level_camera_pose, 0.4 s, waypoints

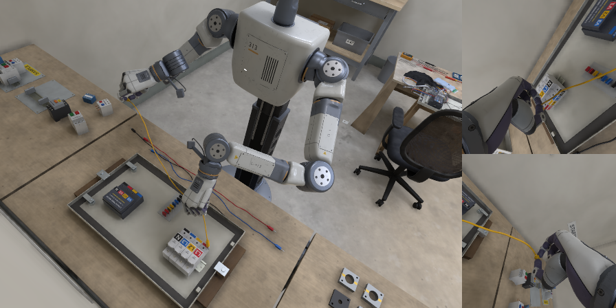R -282 671 774, -57 82 9, -64 -37 -67, 0, tips 18 36 107, 19 55 109, 6 45 62, -10 43 56, -22 42 51. L 11 772 408, 28 95 -15, 69 -9 72, 0, tips 18 -38 106, 20 -49 107, 7 -45 62, -10 -43 56, -22 -42 51. Base. Camera 942, 11 76 64, 99 -14 0
R429668443443582509436463433000t500500500i500500500m500500500r500500500l500500500 L503693352528595485569491572000t500500500i500500500m500500500r500500500l500500500 B500500500

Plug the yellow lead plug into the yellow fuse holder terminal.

R430668442443582509436463433000t502523484i506477480m500499501r500499500l501500500 L510696356525595482558500581000t501494498i500506497l501501500
